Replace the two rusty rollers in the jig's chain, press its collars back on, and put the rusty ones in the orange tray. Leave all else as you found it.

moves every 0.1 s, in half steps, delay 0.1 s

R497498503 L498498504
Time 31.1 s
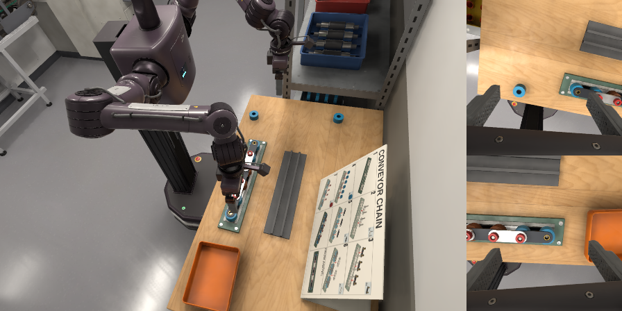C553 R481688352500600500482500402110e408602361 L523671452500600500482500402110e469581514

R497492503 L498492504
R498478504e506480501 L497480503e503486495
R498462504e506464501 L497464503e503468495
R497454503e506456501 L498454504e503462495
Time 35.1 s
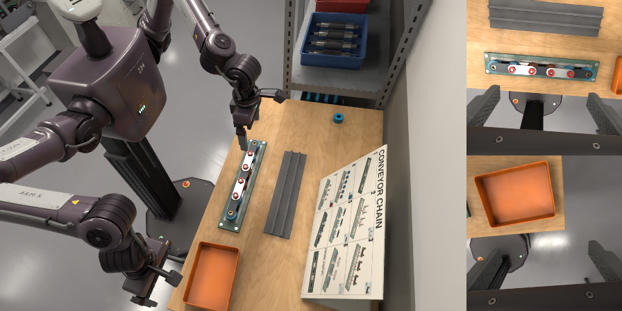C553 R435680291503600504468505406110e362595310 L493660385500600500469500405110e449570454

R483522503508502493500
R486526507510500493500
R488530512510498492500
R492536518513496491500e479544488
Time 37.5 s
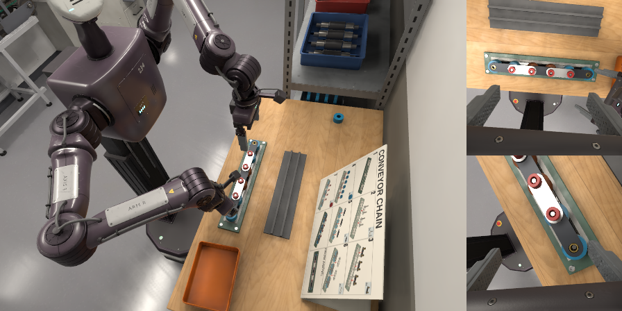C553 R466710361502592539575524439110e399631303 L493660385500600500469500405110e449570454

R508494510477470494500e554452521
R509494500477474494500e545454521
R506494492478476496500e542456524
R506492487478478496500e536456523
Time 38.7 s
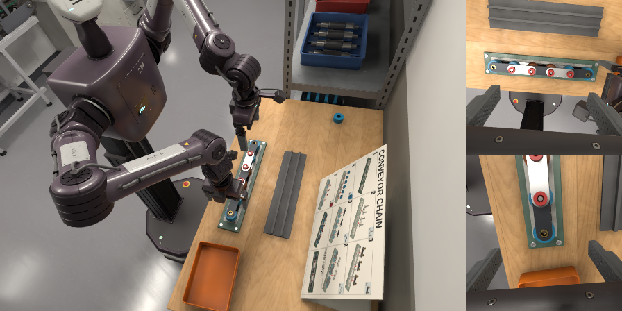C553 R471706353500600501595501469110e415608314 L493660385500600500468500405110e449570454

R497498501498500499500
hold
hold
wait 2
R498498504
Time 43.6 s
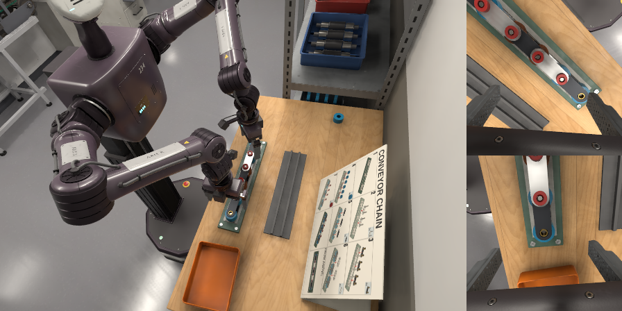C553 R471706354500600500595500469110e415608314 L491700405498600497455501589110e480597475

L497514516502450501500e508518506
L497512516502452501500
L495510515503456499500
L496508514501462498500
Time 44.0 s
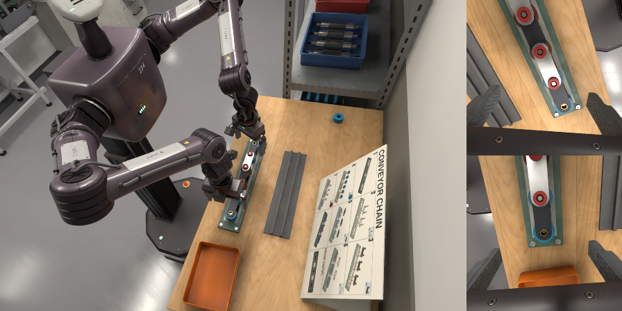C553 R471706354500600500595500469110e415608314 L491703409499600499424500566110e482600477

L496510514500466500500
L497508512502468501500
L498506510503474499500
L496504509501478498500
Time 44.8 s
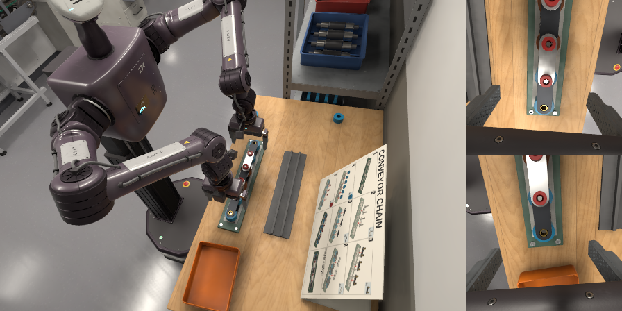C553 R471706354500600500595500469110e415608314 L490706412500600500405500532110e483603479

hold
hold
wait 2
L497498503
L496498505
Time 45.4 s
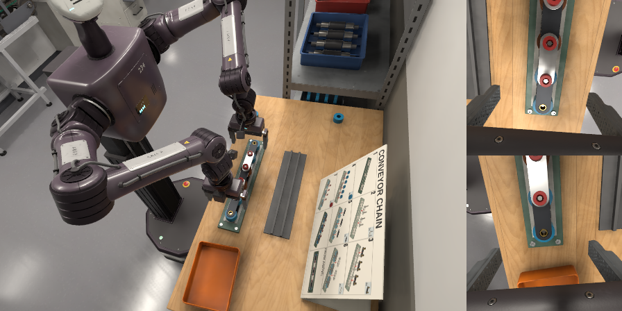C553 R471706354500600500595500469110e415608314 L490706412500600500405500531110e483604479

hold
hold
R503504521500500500460 L499514502500500500460
R509510542500500500460 L499532502500500500460
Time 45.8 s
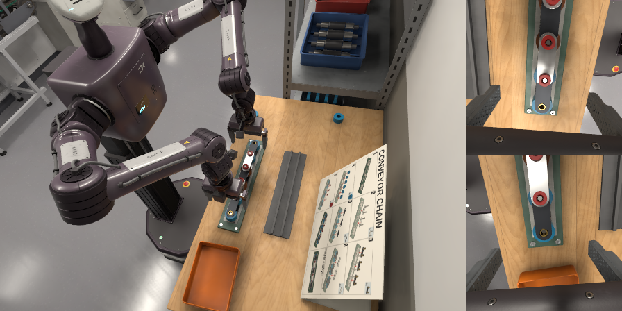C553 R471706355500600500595500469110e416608315 L490707412500600500405500531110e483604479

R519518564500500500460 L500540504500500500460
R526524582 L500536504
R526526591500500500460e570514559 L498522504500500500460
R525524589500498500460e563510560 L498506504501500498460
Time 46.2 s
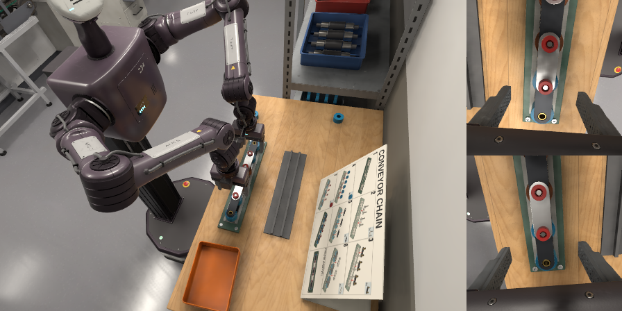C553 R477711371499600500595500469070e429610324 L490715413500600500405499531069e485609478

R518518570501498498464 L497498501499500497466
R510512549 L496496500498500499500
R504504524
R499500506500500500500 L498498499
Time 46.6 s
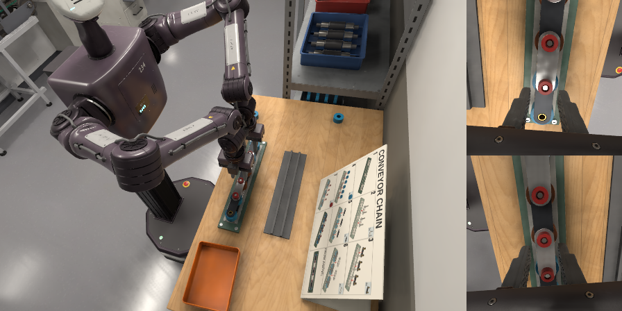C553 R480714383500600500595500470034e436613332 L490714413500600500405500531035e485609478

hold
hold
hold
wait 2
R498498499
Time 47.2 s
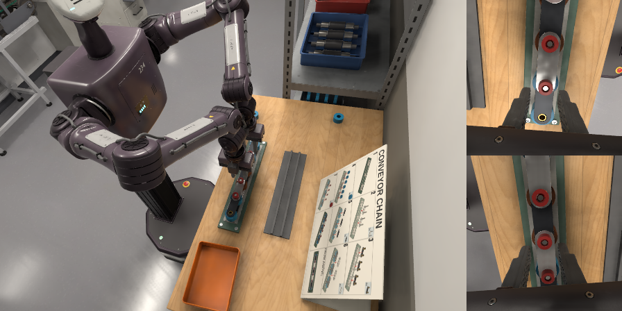C553 R480714383500600500595500469034e436613332 L490714413500600500405500531035e485609478

hold
R498500499
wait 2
R499508502 L497510503
R498520504 L496520505
R498528504 L497528503
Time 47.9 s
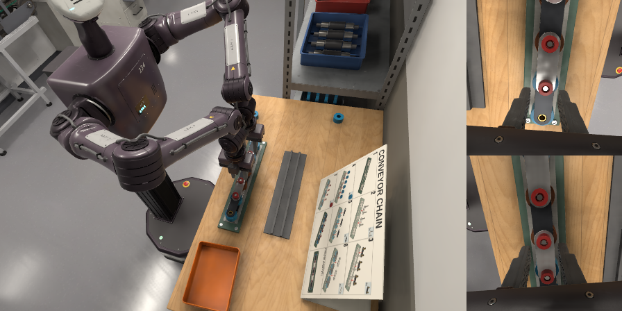C553 R480716383500600500595500469034e437614332 L490716413500600500405500531035e485610478

R498532504 L497530501
R497524501 L497524501
R497514501 L497514501e501506489
R497506501 L497506501
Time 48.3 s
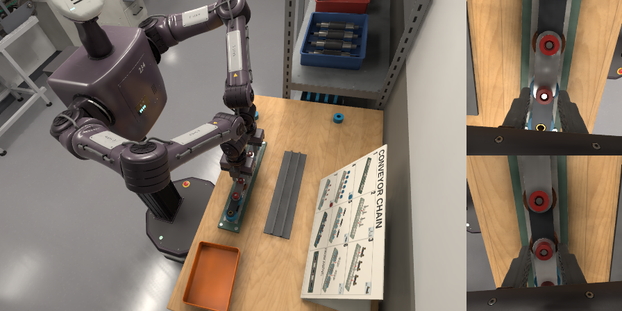C553 R480722383500600500595500470034e438617333 L490722413500600500405500531035e486613476

L497500501500500500500
hold
R497498501500502500466 L497498501500500500466
hold
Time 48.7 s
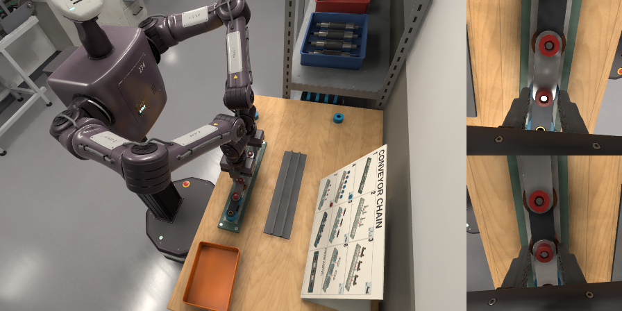C553 R480723383500600500595500469034e438617333 L490723413500600500405500531035e486613476

hold
hold
hold
hold
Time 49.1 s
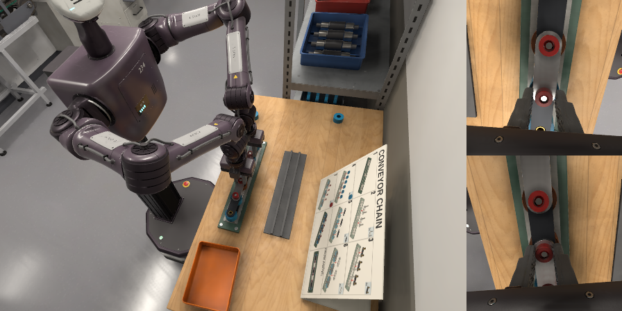C553 R480723383500600500595500469021e438618333 L490723413500600500405500531021e486613476

hold
L499498502
R499498502 L500496504
L500490504
R498496504 L500482504
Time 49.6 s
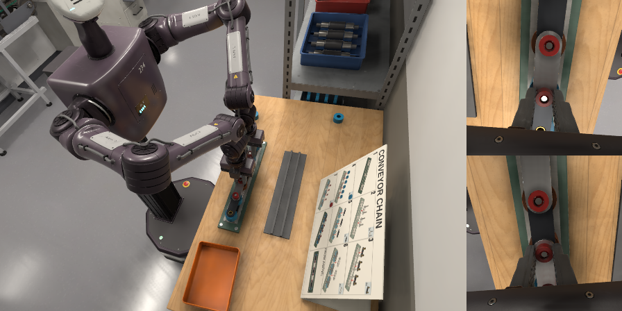C553 R480723383500600500595501469021e438618333 L490722413500600500405500531021e486613476

R498490504 L499474502
R498482504 L497474501
R499472502 L496484500
R497472501 L497494501
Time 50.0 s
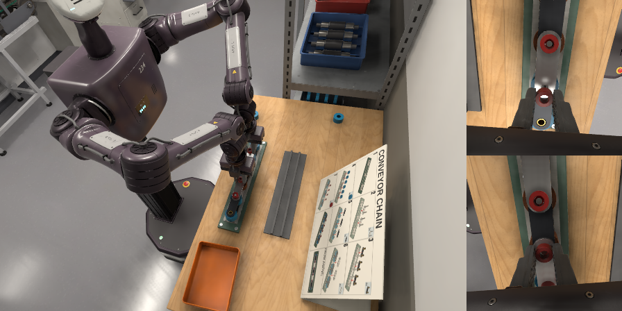C553 R480719383500600500595500469021e438616333 L490717413500600500405500531021e485610478

R498484499
hold
hold
hold
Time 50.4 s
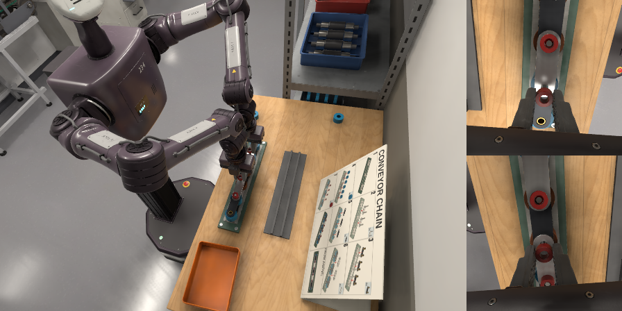C553 R480718383500600500595500469021e437615332 L490718413500600500405500531021e485610477

R500494485 L486494502
R507490466 L473490501
R517494440e484492482 L454498499
R524506421e481496478 L436512499
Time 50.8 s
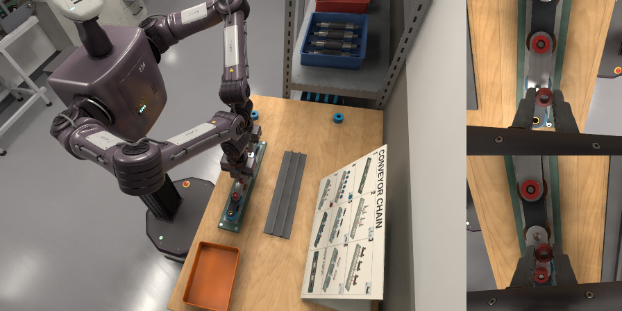C553 R482717376500600500595500469021e435614329 L485717413500600500405500531021e485610478

R526518415 L434530500
R525530417498500499500 L441544499
R524544429 L458556500e504534471
R517556444 L474560503e503532475
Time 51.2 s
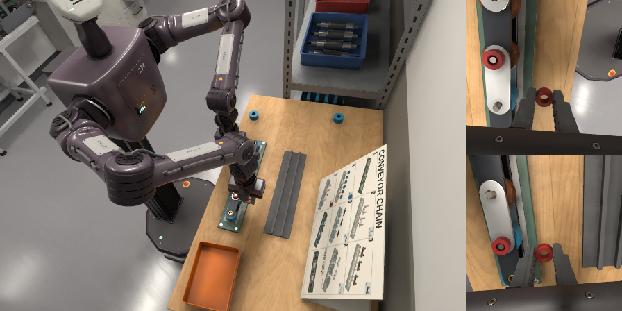C553 R488724358499600500595501469021e432617325 L472726413500600501405500531021e486615473

R508558468 L488550503
R502552492 L495536502
R499538502 L498526504
R497524501501498498515 L498518504500500500514
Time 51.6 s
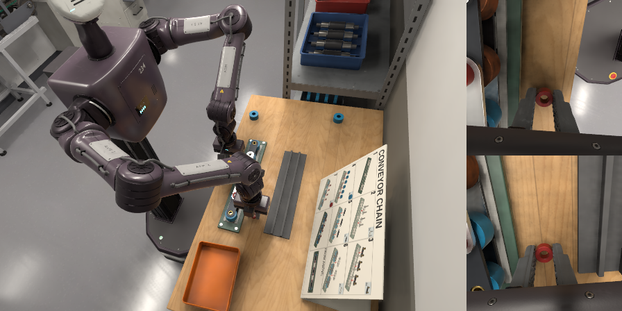C553 R490735353500600500595500469021e434624326 L471736413500600500405500531021e486621470

R499510502501500498513 L497508501500500500513
hold
hold
hold
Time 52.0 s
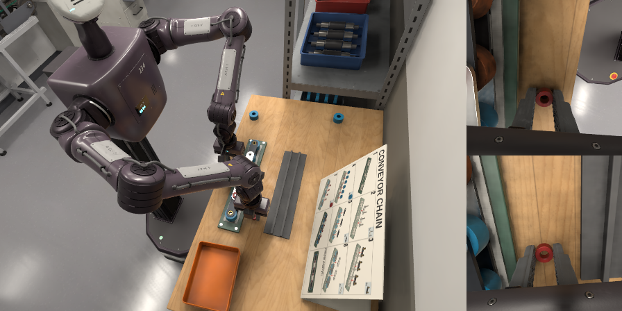C553 R490737353500600500595500469034e434625326 L471737413500600500405500531021e486622470

hold
hold
hold
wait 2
R497476501 L499476502
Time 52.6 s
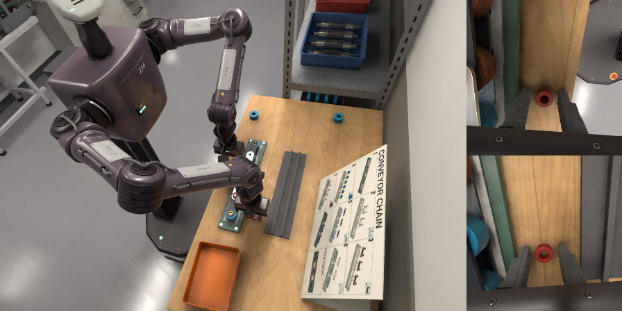C553 R490737353500600500595500469034e434625326 L471737413500600500405500531034e486622470

R494450504e497470501 L502450501
R484426515 L508424493
R471416530 L516414481
R452428546 L535428461
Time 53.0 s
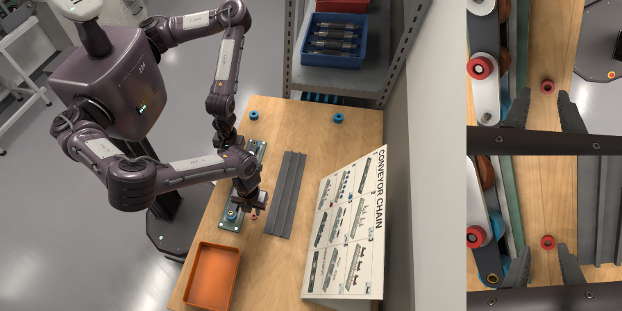C553 R486720358501600500595499469034e430616323 L474720410500600500405500531034e486613473

R440452558 L549454446e488478464
R447484553 L552488445e490496451
R462512540 L544514452
R478530523 L525530474
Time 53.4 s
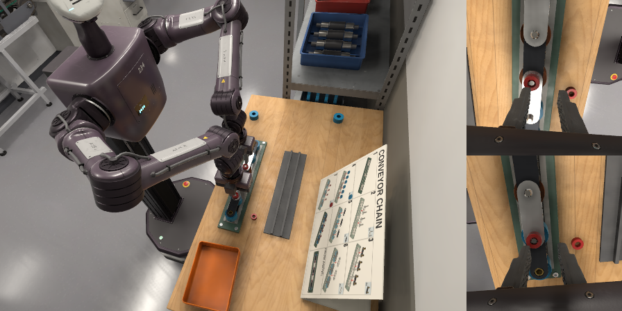C553 R476718367501600500595499469034e428614322 L484718399500600501405499531034e483612464

R490534511e515512511 L508532493
R496520505e511506510 L499520502
Re505504504
hold
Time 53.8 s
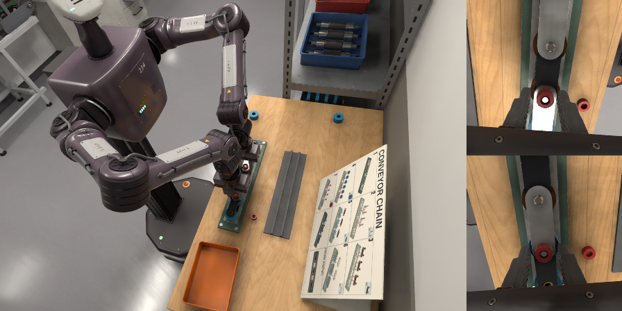C553 R475723368500600500595500469034e429615323 L485723398500600500405500531034e484615462

R499498502500500500466 L497498503500500500466
R500498500
hold
L499500502
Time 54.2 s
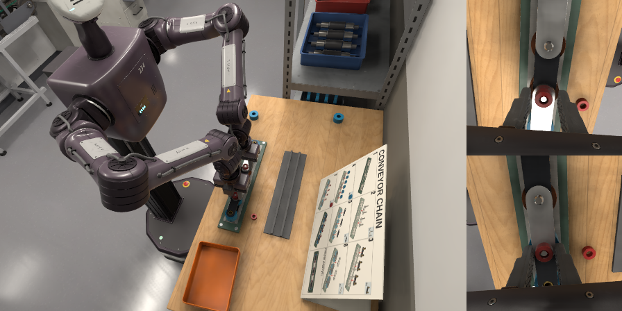C553 R475722368500600500595500469021e429615323 L485723398500600501405499531034e484615462

hold
hold
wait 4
R498496499
R498490499 L497498501
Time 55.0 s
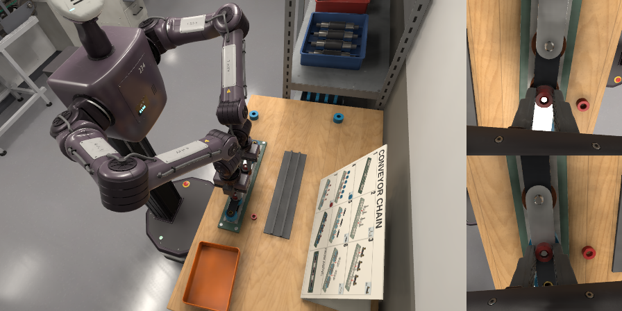C553 R475722368500600500595500469021e429615323 L485723398500600501405499531021e484615462

R498482499 L498496499
R497474501 L498490499
R497474503 L498482499
R498484504 L497472501
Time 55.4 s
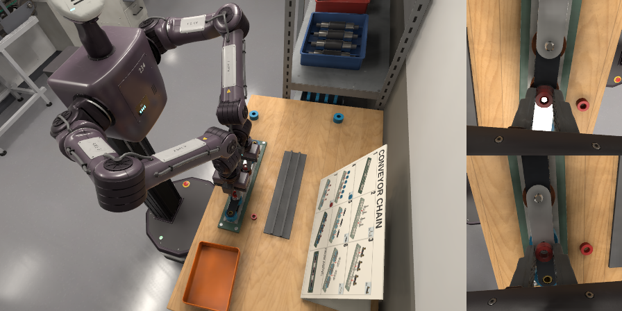C553 R475718368500600500595500469021e428613322 L485721398500600501405499531021e484614462

L497474501
L498484504
L500494504
hold
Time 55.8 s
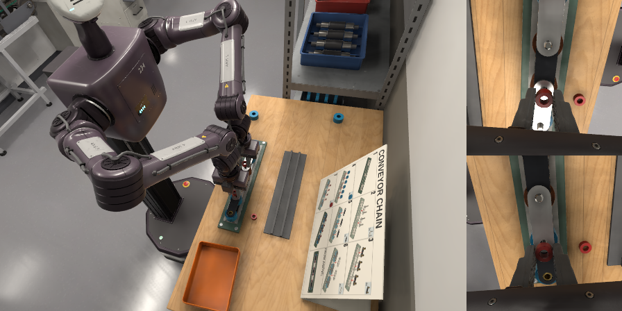C553 R475718368500600500595500469021e428613322 L485718398500600501405499531021e483612463

R497498503
R495496502 L501498503
R483492499 L514494502
R464492497 L533492504
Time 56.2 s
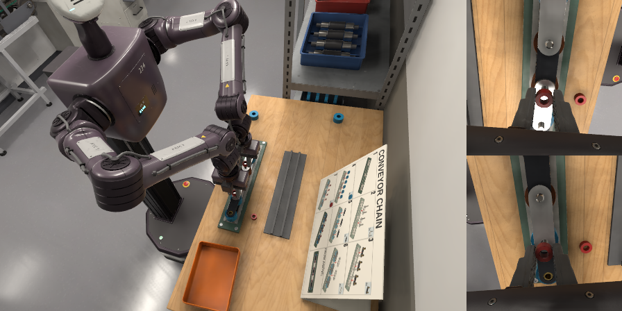C553 R474717368500600500595500469021e427613321 L486717398500600501405500531021e483612463

R440506492 L556506508
R424524489 L573524509498500499500e502514492
R428548489 L569548508
R442564491e485550480 L555564505
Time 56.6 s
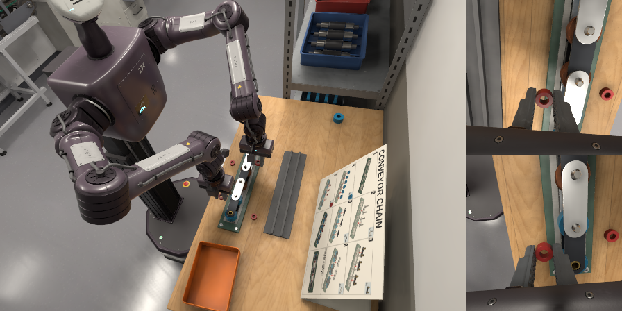C553 R459722365501600500595499469021e420616315 L501723399499600500405499531021e484615462

R467566496e498554490 L531566505
R487556500e510542502 L510556502
R497540503500498500500 L501540503
R498524504500498500515 L498524504499500497515e499528493
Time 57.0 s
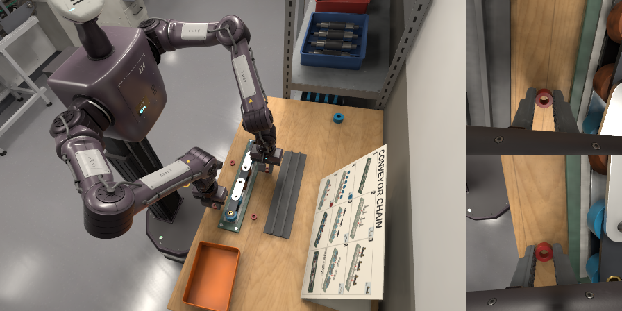C553 R455735364500600500595500469021e420625313 L505735399500600500405500531021e484624459

R498510504500500500513 L496512505500500500513e500518496
L497502503e500508496
R499500502 Le498508495
hold
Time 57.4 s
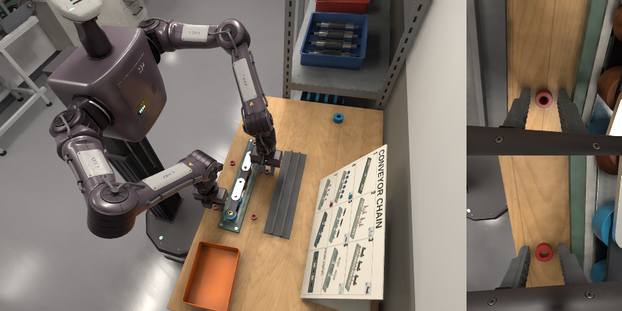C553 R455737364500600500595500469034e421625314 L505737399500600500405500531034e484626459

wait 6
R498498504
hold
hold
hold
R499478502 L499480502
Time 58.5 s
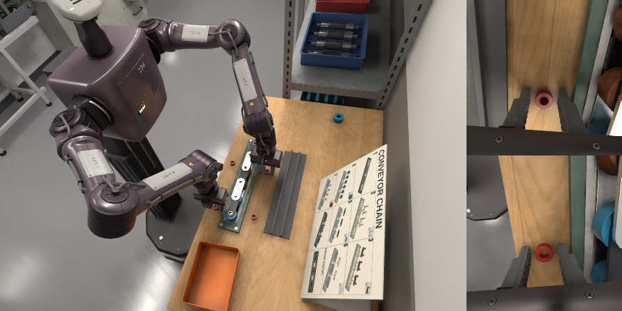C553 R455736365500600500595500469034e421625314 L505737399500600500405500531034e484626459

R501454503498500499508 L497458503500500500508
R507430508 L489436506
R518416513500500500500 L477422511
R542422524 L459422518
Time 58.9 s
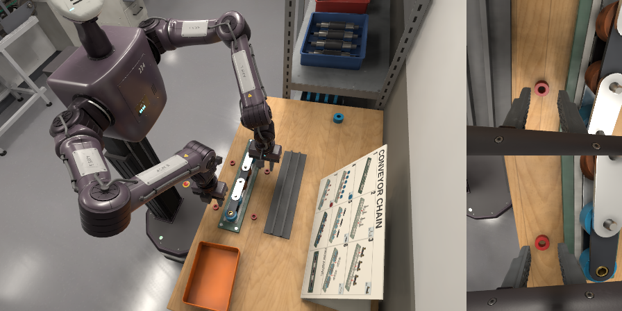C553 R457723366500600500595500469034e419619313 L503724400500600500405500531042e485618464

R561440535e542468537 L443434522e496454531
R576468542e556478550 L441462523
R578494541 L443490522
R558520531 L458520516
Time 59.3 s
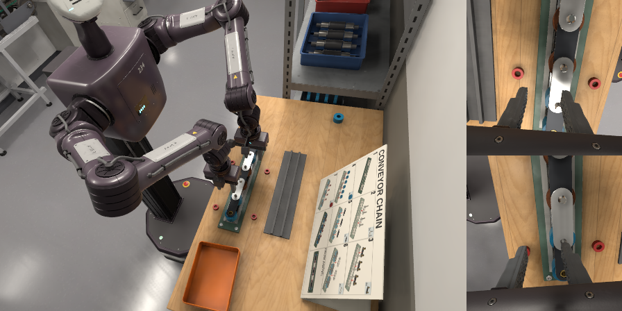C553 R475716374500600500595500469042e429614323 L489716405500600500405500531042e485611470

R534538518 L476540509
R513542506 L488542503500500500500
R499534502 L496532500
R496518500 L497518501
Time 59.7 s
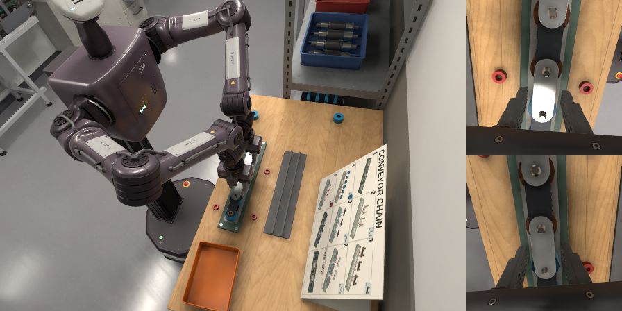C553 R477724376500600500595500469042e434619327 L487724405500600500405500531042e486616470

hold
hold
R498498504500500500460 L499498502500500500460
R499498502500500500460 L500498500500500500460
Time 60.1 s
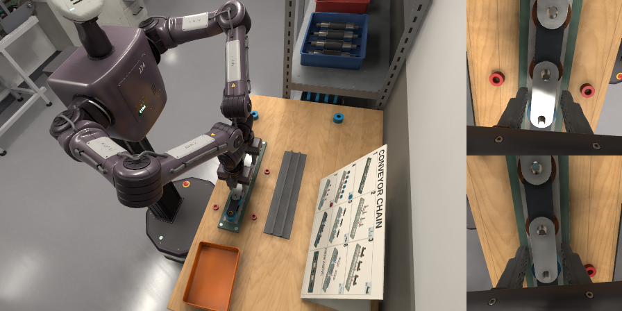C553 R478724376500600500595500469042e434620327 L487724406500600500405500531042e486616470

R499498502500500500460 L499498502500500500460
R497498501500500500464
L497498501500500500461
hold
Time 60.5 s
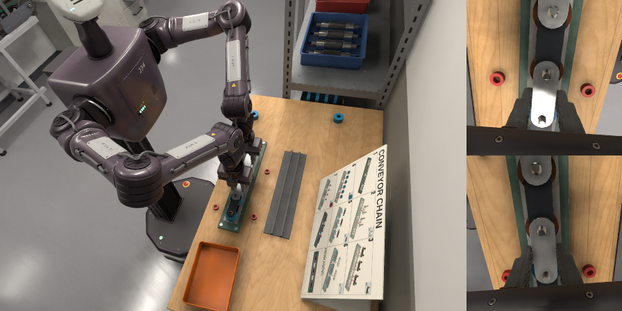C553 R478724376500600500595500469029e434620327 L487724405500600500405500531029e486616470

hold
R499492502 L499492502
R499484502 L499484502
R497476501 L497476501
R497472501 L497472501
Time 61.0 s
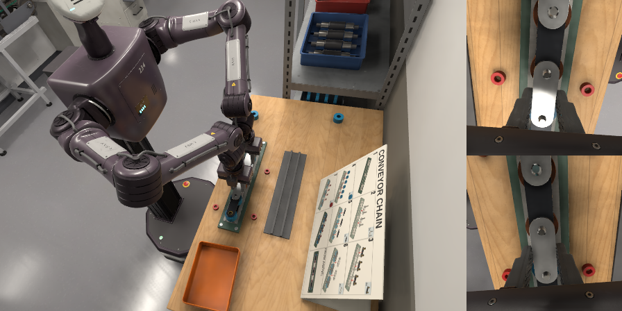C553 R478722376500600500595500469029e434619327 L487722406500600500405500531029e485615470

R497476501 L497476501
R497482501 L499482502
L499490502
hold
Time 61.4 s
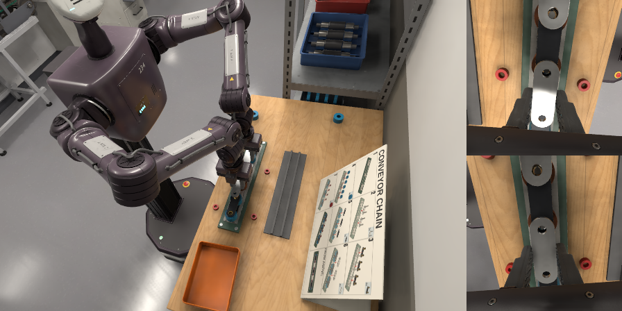C553 R478718376500600500595500469029e433617326 L488718405500600500405500531029e485613471

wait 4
R497498501
hold
hold
R484494506 L519498511e499496502
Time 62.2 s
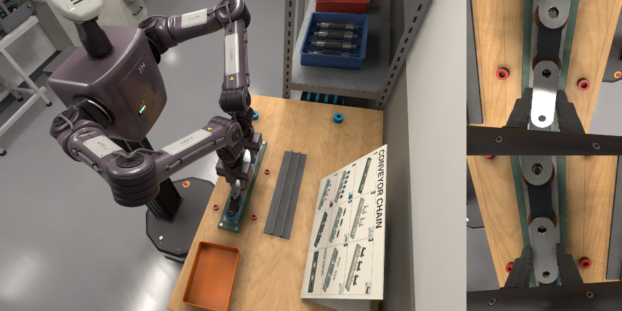C553 R478718376500600500595500469029e433617326 L487718405500600500405500531029e485613471

R465492513 L543498522e500494513
R443504522e491500491 L567502531e504500520
R428524526e495512491 L583512540e503508517
R434550524e503528497 L579534539
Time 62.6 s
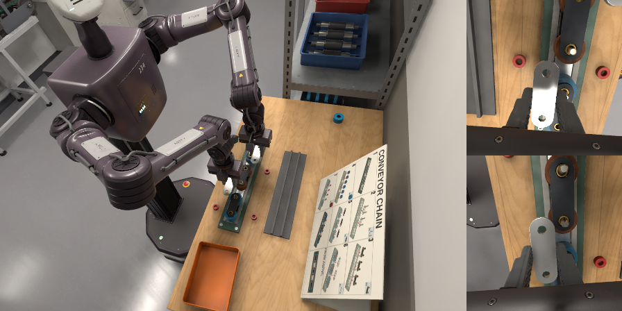C553 R466720380500600500595500469029e431617324 L501719412499600500405499531029e486613475

R450566519 L565554530
R472564509 L540564518499500497500
R489554504 L515562507e507558494
R495538502 L499548502
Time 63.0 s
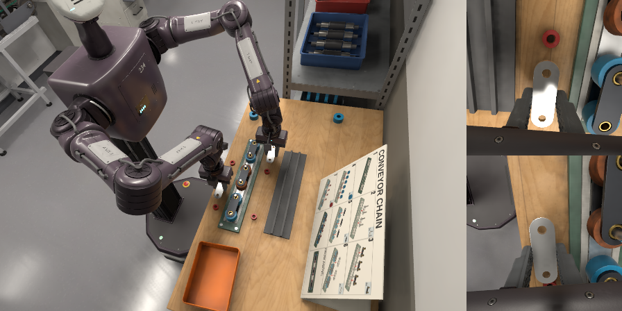C553 R460734382500600500595500469029e433626325 L511733416500600500405500531029e487622475

R497524501501500498515 L497530503500500500514
R497510501501500498513 L497512501500500500513
R497502501
hold
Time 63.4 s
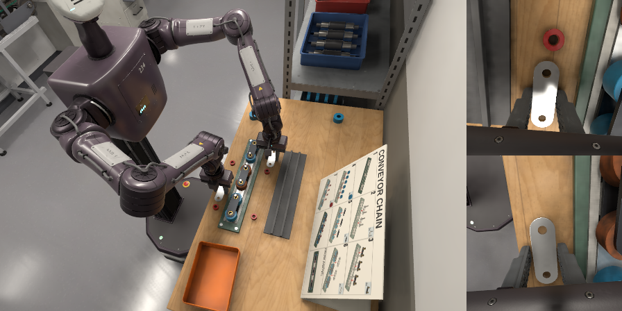C553 R460737382500600500595500469042e434628325 L511737416500600500405500531041e487626474

hold
hold
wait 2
R499482502 L497486501
R499460502 L499470502501500498500
